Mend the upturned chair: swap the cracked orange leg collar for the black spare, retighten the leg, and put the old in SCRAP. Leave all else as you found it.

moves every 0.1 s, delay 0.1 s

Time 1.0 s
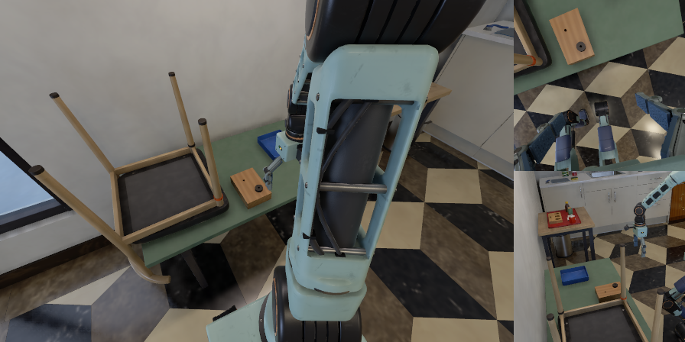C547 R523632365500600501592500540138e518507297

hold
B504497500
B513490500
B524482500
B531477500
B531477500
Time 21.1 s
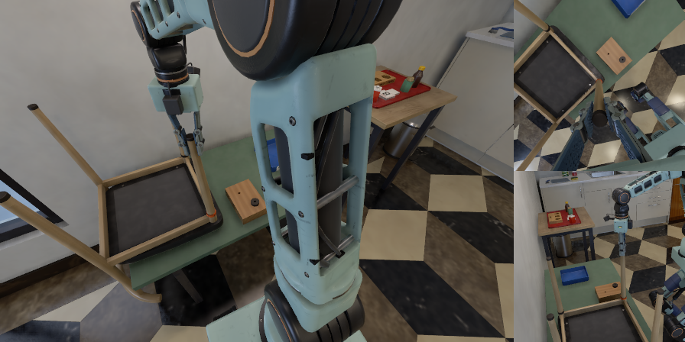C547 R454595362500600500598500520022e504506293

R500500500500444500500
R500500500499445501500
R500500500499445500500
R499500500499444500500
R500500500499444500500
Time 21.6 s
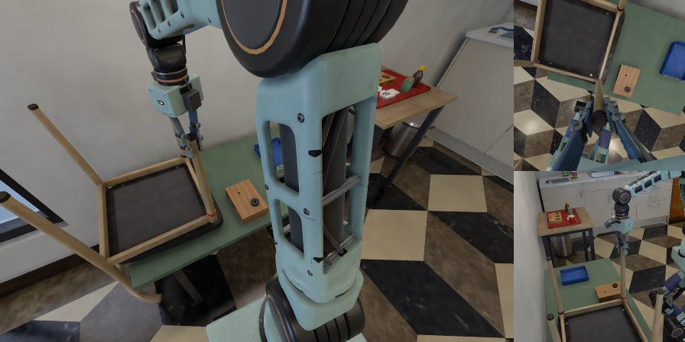C547 R454595362500600501532499595022e505506293

R500500500499445500500
R500500500499445500500e506501506
R500499500498445500500
R500498500498444500500
R500498500499444500500
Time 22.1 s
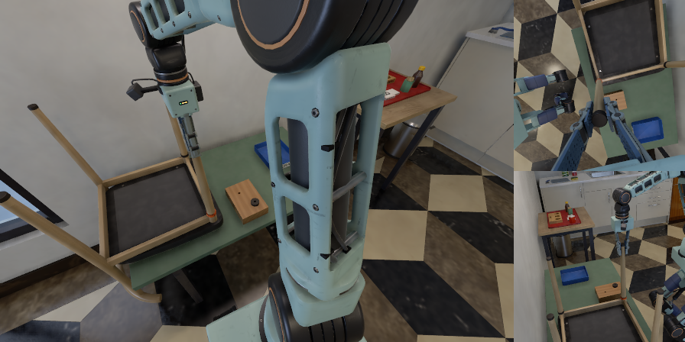C547 R454595362500600500434500575022e508507295

R500498500499445500500
R500497500499447500500
R500497500500454500500
R500497500500464500500
R500497500500480500500
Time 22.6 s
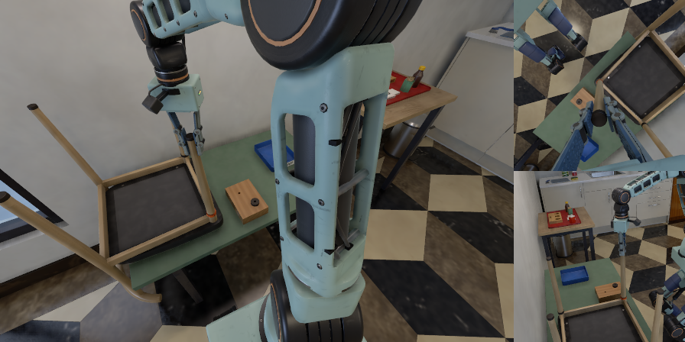C547 R454595362500600500400500491022e509507296

R500497500500493500500
hold
hold
R500500500
hold
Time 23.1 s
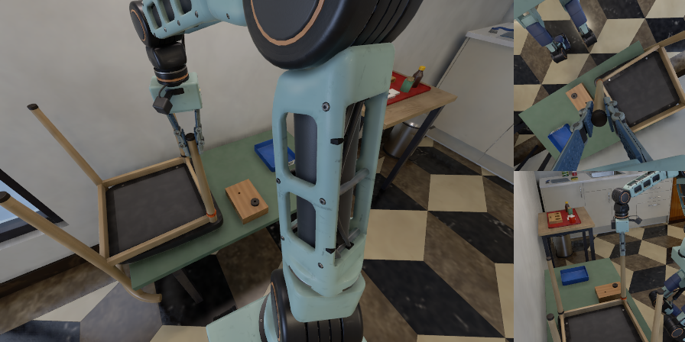C547 R454595362500600500402500479022e509507297

hold
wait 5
R500500500500502500512
R500499500500514500500
R500498500500528500500
R500498500500541500500
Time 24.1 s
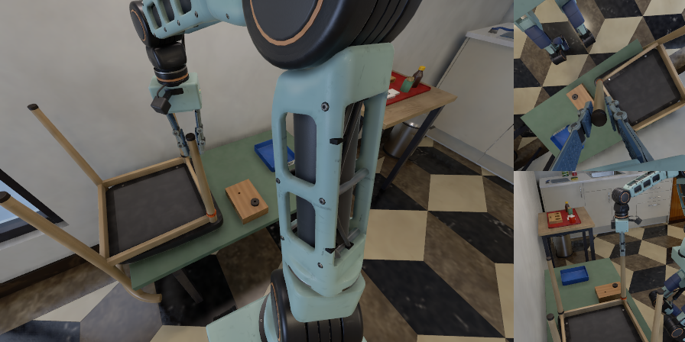C547 R454595362500600500400500493034e509507296

R500500500501551500500
R499501499501555499500
R500500499500556500500
R500500500500555500500
R501500500500555500500
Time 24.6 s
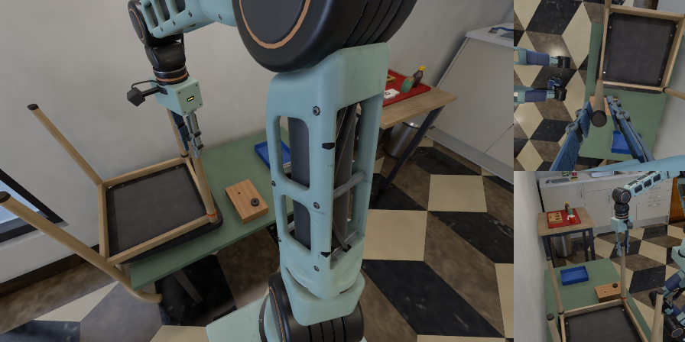C547 R454594362500600500438500578034e507506295

R499501500500556500500
R500500500500555499500
R500500500500555499500
R500501500501555500500
R500501500501556500500
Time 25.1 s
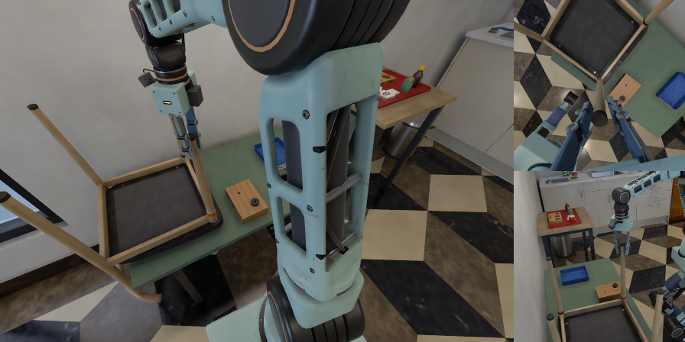C547 R454595362500600500536500593034e505506293

R500500500500556500500
R500500500500555500500
R500501500500555499500
R500501500500555499500
R500500501501555500500
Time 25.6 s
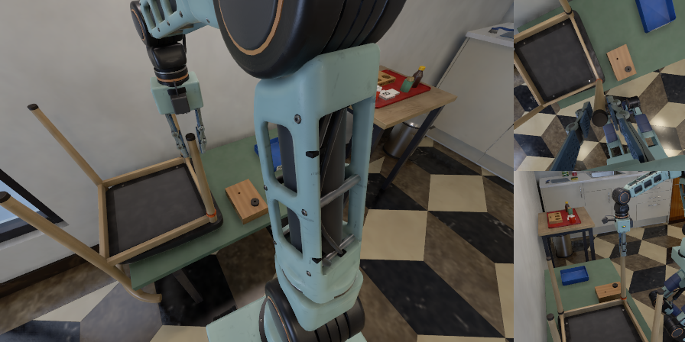C547 R454595362500600500599500514034e503506293

R500500500501555500500
R500500500500555500500
R500501500500555500500
R500501500501555500500
R500500500501555499500
